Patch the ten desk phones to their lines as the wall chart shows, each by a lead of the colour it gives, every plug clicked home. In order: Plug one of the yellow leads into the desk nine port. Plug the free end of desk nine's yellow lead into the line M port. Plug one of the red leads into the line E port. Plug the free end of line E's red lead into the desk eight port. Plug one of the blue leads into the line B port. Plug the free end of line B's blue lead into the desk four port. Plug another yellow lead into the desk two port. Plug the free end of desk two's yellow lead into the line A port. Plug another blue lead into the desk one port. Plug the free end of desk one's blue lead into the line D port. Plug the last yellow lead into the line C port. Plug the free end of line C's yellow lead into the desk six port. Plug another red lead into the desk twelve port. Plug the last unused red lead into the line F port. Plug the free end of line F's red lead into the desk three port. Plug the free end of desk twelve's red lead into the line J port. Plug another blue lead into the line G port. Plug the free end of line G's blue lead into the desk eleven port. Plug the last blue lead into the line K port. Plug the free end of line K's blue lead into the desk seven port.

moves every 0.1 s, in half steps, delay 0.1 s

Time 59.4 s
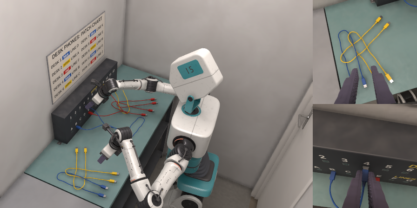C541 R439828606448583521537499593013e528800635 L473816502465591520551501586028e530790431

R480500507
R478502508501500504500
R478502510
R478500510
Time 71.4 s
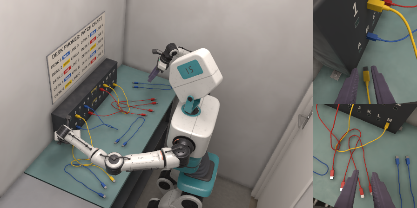C541 R528814667459591505511499599028e613792691 L424854563504581558598487511028e488802492

L498512500501504482500
L500508500499502492500
hold
hold
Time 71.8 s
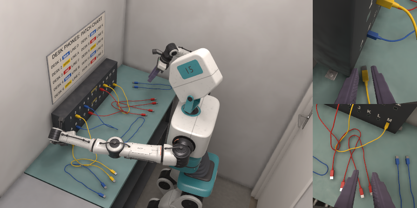C541 R528814667459591505511499599028e613792691 L424856563515579559597476508028e488800509

hold
hold
L496506497499500506500
L500510498497500514500
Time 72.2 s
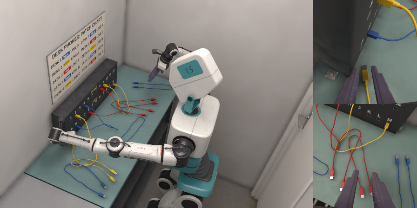C541 R528814667459591505511500599028e613792691 L424856563514580559597477509028e488801505

L507516497499500518500
L511520498500500520500
L508520499501500516500
L504520501501500508500
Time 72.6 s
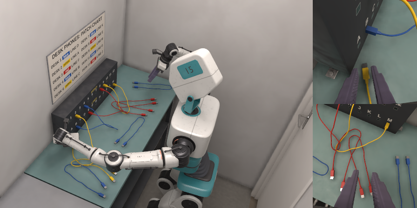C541 R528814667459591505511500599028e613793691 L425860562502582557599491509028e489805486

L500518500
L500512500
hold
hold
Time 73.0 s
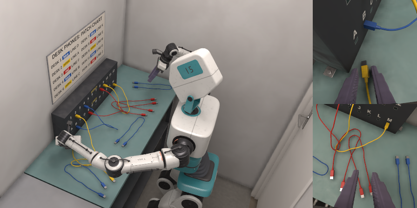C541 R528814667459591505511500599028e613793691 L425863562501582558599493509028e490807485

L500502500500500500472
hold
L500500500
hold
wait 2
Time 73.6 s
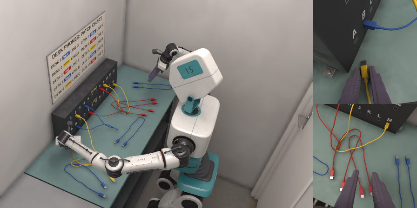C541 R528814667459591505511500599028e613792691 L425863562501582558599493509013e490807485

hold
hold
L500478500
L502454502500496500500e498472489
L505442505500476502500
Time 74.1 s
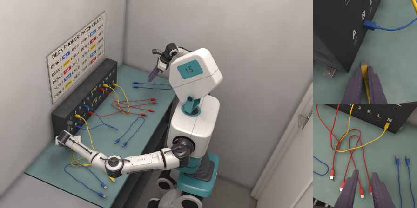C541 R528814667459591505511500599028e613793691 L425860562500582558599493510013e489804484

L511446508499454504500
L515458509499442504500
L518468512499436504500
L520474512500434502500
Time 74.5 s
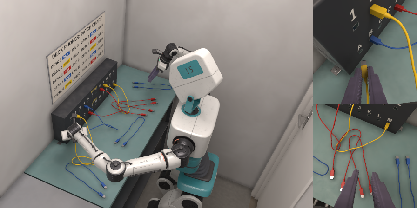C541 R528814666459591505511500599028e613793691 L428850564478582552590496544013e493797472

L521476510500434502500
L519478508498432502500e491464525
L517480507498432502500e485466546
L500504512497446504500e484484554
